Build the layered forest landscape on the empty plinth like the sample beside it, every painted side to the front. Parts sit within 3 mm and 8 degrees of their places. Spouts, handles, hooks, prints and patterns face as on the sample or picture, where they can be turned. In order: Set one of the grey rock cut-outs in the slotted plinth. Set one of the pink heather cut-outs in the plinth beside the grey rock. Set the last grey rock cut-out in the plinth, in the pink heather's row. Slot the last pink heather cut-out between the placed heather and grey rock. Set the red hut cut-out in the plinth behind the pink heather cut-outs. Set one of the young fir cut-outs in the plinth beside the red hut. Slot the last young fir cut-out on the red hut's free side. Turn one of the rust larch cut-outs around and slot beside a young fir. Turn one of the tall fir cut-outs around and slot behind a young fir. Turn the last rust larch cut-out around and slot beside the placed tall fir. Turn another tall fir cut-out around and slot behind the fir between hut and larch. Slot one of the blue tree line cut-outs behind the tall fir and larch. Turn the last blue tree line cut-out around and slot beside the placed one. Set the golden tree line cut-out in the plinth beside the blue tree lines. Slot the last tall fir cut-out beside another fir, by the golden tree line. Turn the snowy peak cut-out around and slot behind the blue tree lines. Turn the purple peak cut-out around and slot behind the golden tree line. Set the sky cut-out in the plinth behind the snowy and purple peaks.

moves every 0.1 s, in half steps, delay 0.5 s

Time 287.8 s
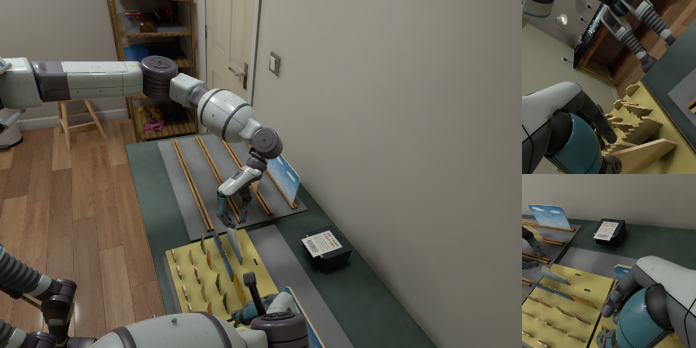C538 R508667333444576533578534553019t521538653i530578654m506578654e423579255 L498683418517592464585505552020t522462653i530422655m506422655e424612504

L508500573500418500500e429456560
L509500568499422498500e443448545
L508502560499432498500e459444530
L508498554499440498500e475436514
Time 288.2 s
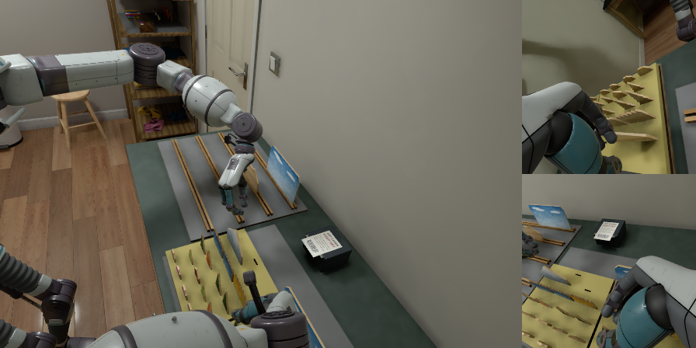C538 R508667333444576533578534553019t521538653i530578654m506578654e423579255 L500683433534592479547503588020t522462653i530422655m506422655e409609523

L509500548500446500500
L507500544500450500500
L507502542500454500500e485474507
L507500542500454500500e478522517
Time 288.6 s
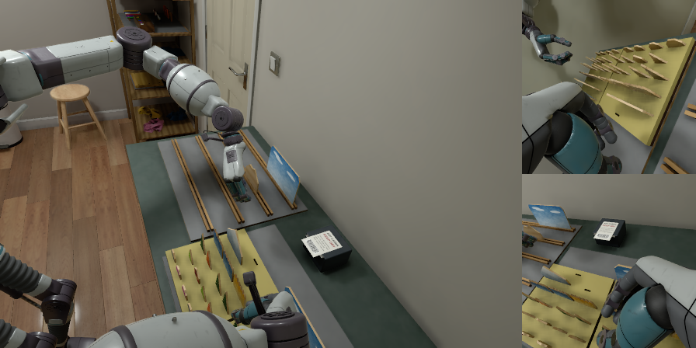C538 R508667333444576533577535553019t521538653i530578654m506578654e423579256 L502683448539592501493502600020t522462653i530422655m506422655e396600535

L510502551500446500500e472568525
L512500559499436498500e474572523
L515500569501428496500
L516496572501424496500
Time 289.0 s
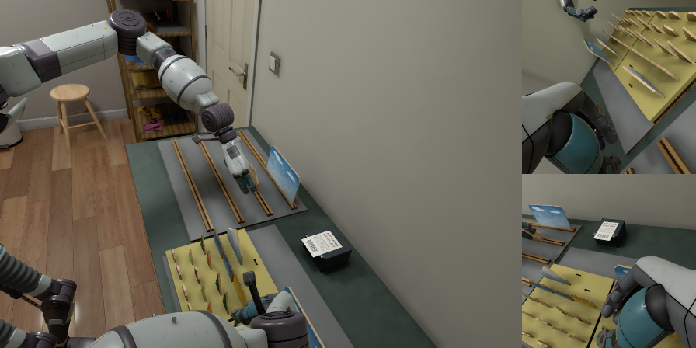C538 R508667333444576533577534553019t521538653i530578654m506578654e423579255 L503683458536592514457503590020t522462653i530422655m506422655e392588537

L517500574499420496500
L517500574499418496500e521516487
L516502577501420497500e531508480
L516500577503420497500e537506476
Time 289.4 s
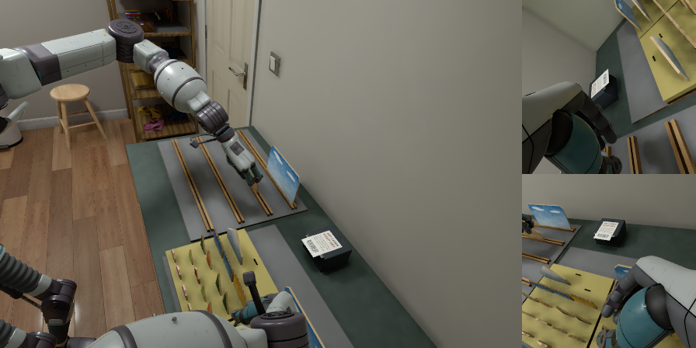C538 R508667333444576533577535553019t521538653i530578654m506578654e423579255 L505683469528592526426503567020t522462653i530422655m506422655e387596541

L514502571503426497500e540510473
L511504563503434497500e538510474
L510510547504450499500e534508475
L507518529504468499500
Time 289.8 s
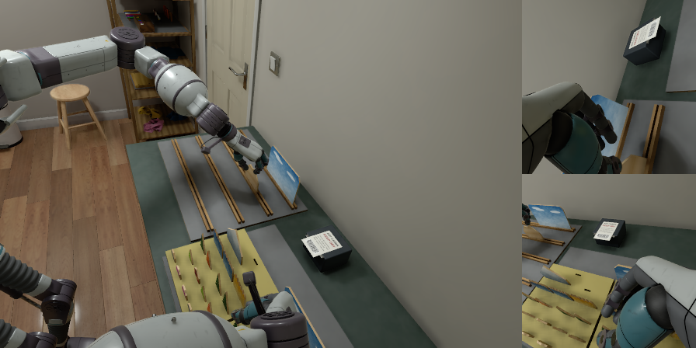C538 R508667333444576533578534553019t521538653i530578654m506578654e423579255 L507683484512592536402506518020t522462653i530422655m506422655e388602540

L502522514502484499500
L497518505
L498510501
hold
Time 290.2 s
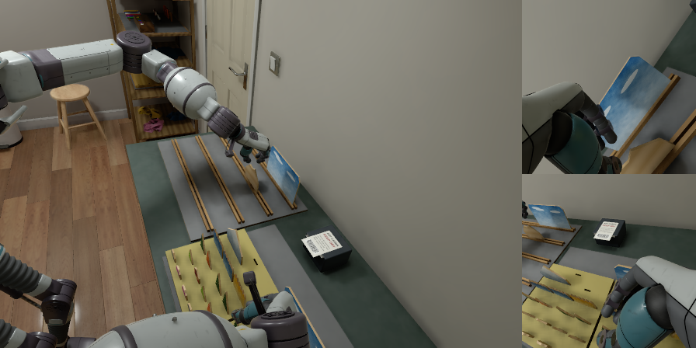C538 R508667333444576533577534553019t521538653i530578654m506578654e423579256 L509683498496592538405508470020t522462653i530422655m506422655e394604536

hold
hold
L503518501
L503540501
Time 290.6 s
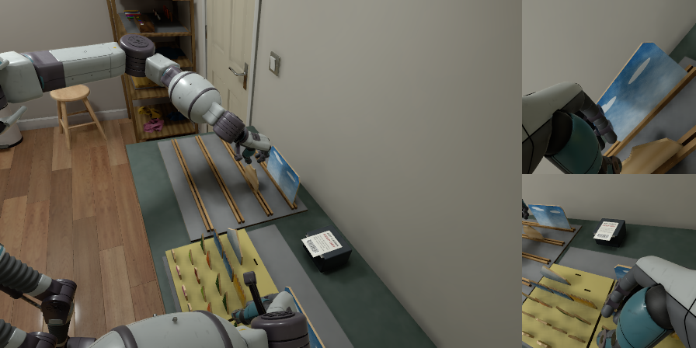C538 R508667333444576533577534553019t521538653i530578654m506578654e423579256 L510686501492592538409509460020t522462653i530422655m506422655e398606533

L503558501
L500560500e510522491
L500548500
L500532500
L500516500
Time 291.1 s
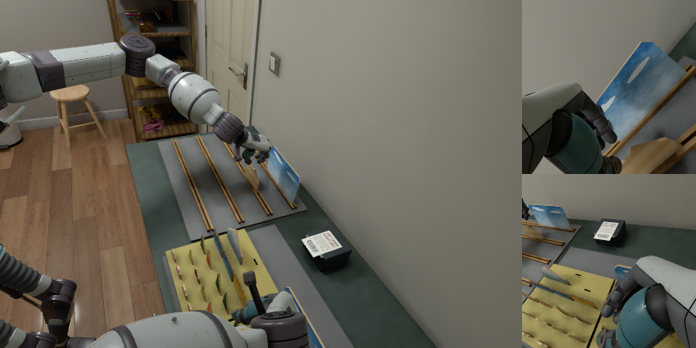C538 R508667333444576533578534553019t521538653i530578654m506578654e423579256 L510687501492592539409509461020t522462653i530422655m506422655e398606533

hold
hold
Lt500499500i500502500m500502500
Lt500496500i500505500m500505500
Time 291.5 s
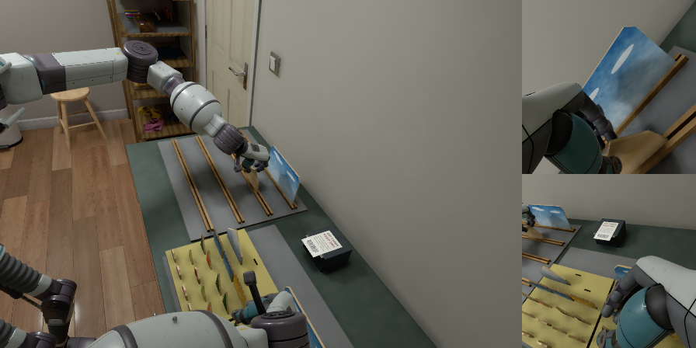C538 R508667333444576533578534553019t521538653i530578654m506578654e423579256 L510699501492592539409509460020t522462653i530422655m506422655e400611531

Li500505500m500505500
Lt499496500i500506500m500505500
Lt499496500i500506500m500505500
Li500506500m500505500
Lt500496501i500506500m500506500
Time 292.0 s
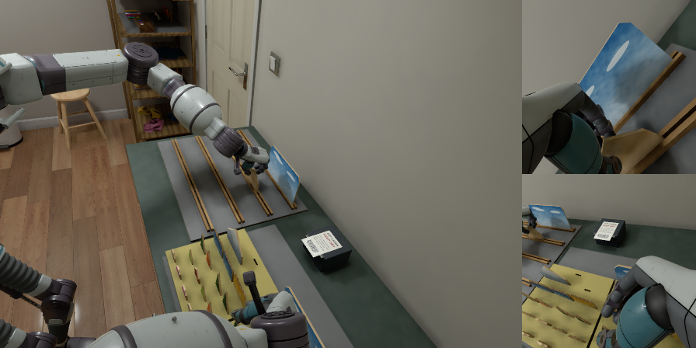C538 R508667333444576533578534553019t521538653i530578654m506578654e423579256 L510701501492592539409509461020t522462653i530422655m506422655e400612531

Lt500496500m500505499
Lt501497499i500503499m500501499
Lt501491496i499506497m500502498
Lt502485494i499510495m500504497
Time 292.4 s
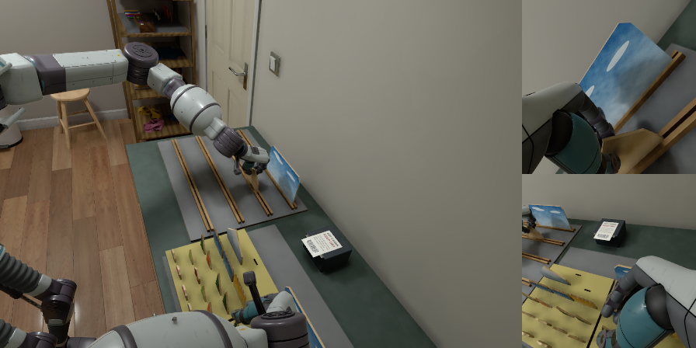C538 R508667333444576533578534553019t521538653i530578654m506578654e423579256 L510701501492592539409509461008t521457653i530430655m506429655e400612531

Lt502484495
L500498500i500511496m500505498
L500492500t502485495
L500482500m501505498
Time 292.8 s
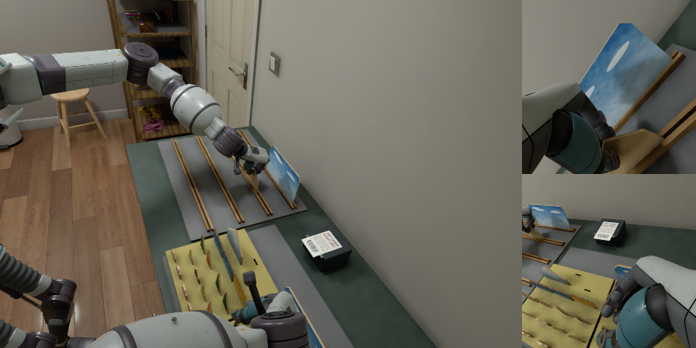C538 R508667333444576533578534553019t521538653i530578654m506578654e423579256 L510701501492592539409509461002t521456654i530434655m506433655e400612531

L499456496501502502500
L499432490501508502500e489466512
L500408473499520503500e486454515
L498402454497532505500e482450516
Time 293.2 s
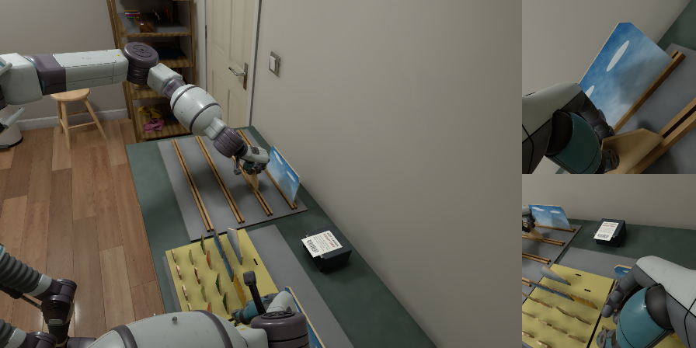C538 R508667333444576533577534553019t521538653i530578654m506578654e423579256 L510701501492592539409509461000t521454653i530434654m505433654e400612531

L499396429499548509500e481450514
L499402410499562511500e483452512
L498420398499572511500e488460508
L497440396499576511500e493468504
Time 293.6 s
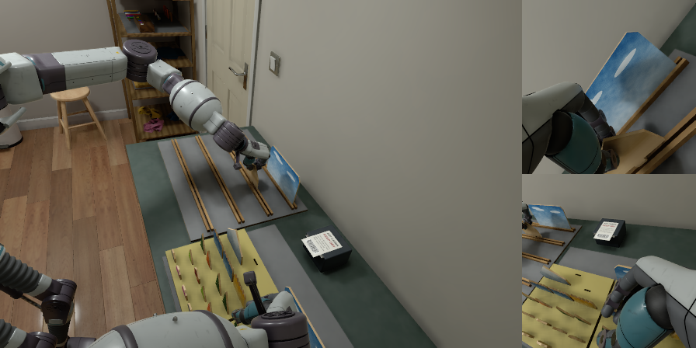C538 R508667333444576533577534553019t521538653i530578654m506578654e423579256 L510693500493592539408508463000t521454653i530435655m506433654e398609533

L496466394500578508500e501478497
L498484394500578506500
L498498394500578506500
L499502396499578504500
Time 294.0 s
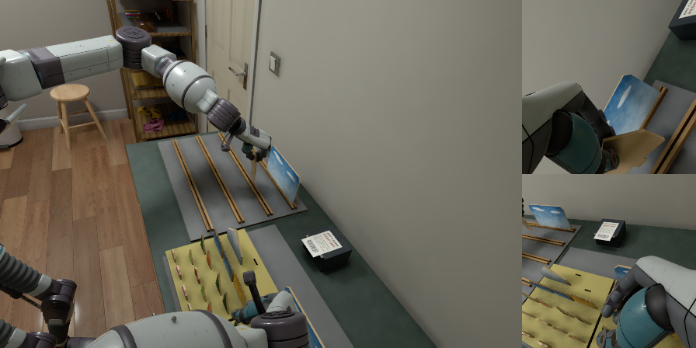C538 R508667333444576533578534553019t521538653i530578654m506578654e423579256 L510673487500592540400503493000t521454653i531435655m506433654e395599535

L499502398501580502500e527498479
L499502398499580503500e533498473
L498502400499578503500
L499500404496576501500
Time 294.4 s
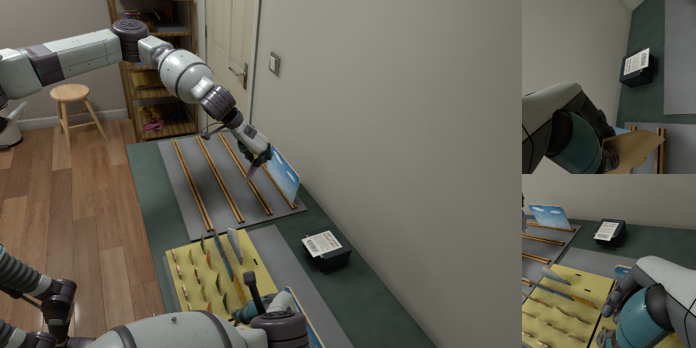C538 R508667333444576533578534553019t521538653i530578654m506578654e423579256 L510664466516592537411497545000t521454653i531435655m506433654e395593535

L500504406496576501500
L502504405494578502500
L503504403494580502500e565554434
L504504400492582502500e571554419
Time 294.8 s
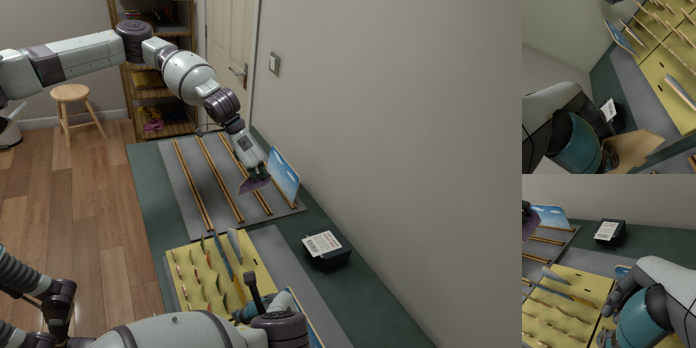C538 R508667333444576533577535553019t521538653i530578654m506578654e423579256 L510664445531592525448494585000t521454653i531435655m506433654e400593531

L506506398492584502500e578550400
L506512398491584505500e582548380
L506530400492584507500e584546361
L507556401494580508500e580548341
